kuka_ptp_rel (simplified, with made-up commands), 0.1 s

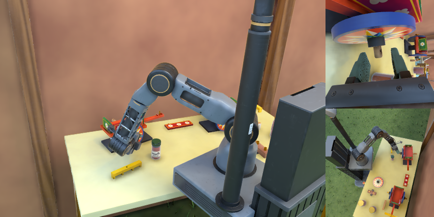R joints -39 58 99 -77 69 82, 509 139 831, 53 -74 -42, 0 -49 87, 45. Torso joints 507. Base. Camera -498 811 1585, 70 -57 -44, -62 -79 4

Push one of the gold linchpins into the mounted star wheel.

PTP_REL {A1 0.10, A2 -3.32, A3 2.72, A4 3.24, A5 -2.84, A6 -4.27}
GRIP(29.7)
